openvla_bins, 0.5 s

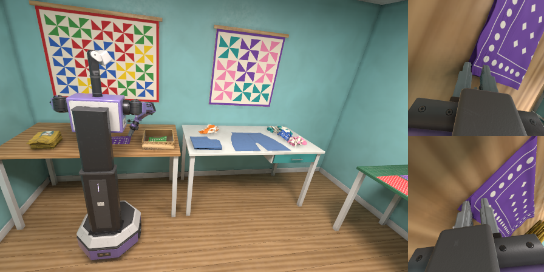R -761 -8 2018, -41 91 -8, -6 -11 -99, 18. L -1091 -8 1943, 39 91 9, 47 -11 -88, 18. Base. Camera 881, 9 -91 -39

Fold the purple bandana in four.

128 128 128 128 128 128 49 128 128 128 128 128 128 50 128 128 128
